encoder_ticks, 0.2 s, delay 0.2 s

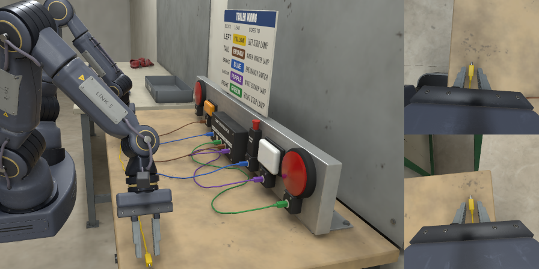R joints 19 13 -12 114 -61 43 103, 343 -503 26, 0 -46 -89, -100 1 0, 26. L joints -40 22 -38 126 -47 50 128, 347 294 25, 1 46 -89, 100 -2 0, 26. Torso joints 457. Base. Camera 261 -1113 496, 28 90 -33, 96 -28 4
2261,2199,1906,3348,1356,2541,3222,26,1593,2296,1611,3486,1513,2613,3500,26,457,0,0,2048

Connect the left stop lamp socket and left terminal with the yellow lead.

2262,2206,1904,3349,1351,2535,3228,0,1597,2305,1611,3489,1511,2602,3505,0,457,0,0,2048
